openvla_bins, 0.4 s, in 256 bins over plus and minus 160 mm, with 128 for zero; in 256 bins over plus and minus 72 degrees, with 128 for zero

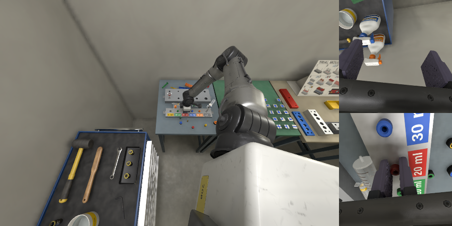R 129 -20 931, 0 51 86, -1 86 -51, 15. L -326 530 -25, 0 51 86, -32 82 -48, 94. Base. Head -71 60. Camera 825, 0 -51 -86

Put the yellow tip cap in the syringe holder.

128 128 127 128 128 128 81 128 128 128 128 128 128 255 128 128 128 128 128
